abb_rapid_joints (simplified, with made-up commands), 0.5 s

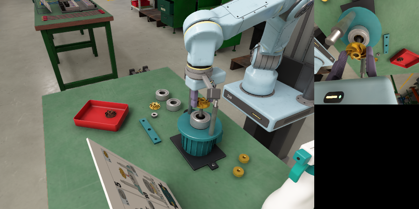R joints -46 41 -43 72 0 92 66, 600 226 1017, -1 0 -100, 100 1 -1, 44. Torso joints 451. Camera 901 626 1364, -33 -74 -58, -90 43 -2
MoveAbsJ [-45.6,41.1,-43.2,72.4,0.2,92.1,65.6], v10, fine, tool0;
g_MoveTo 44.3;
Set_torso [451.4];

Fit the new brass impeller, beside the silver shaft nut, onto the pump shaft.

MoveAbsJ [-46.1,42.7,-42.5,77.1,4.6,84.7,66.8], v100, fine, tool0;
g_MoveTo 35.4;
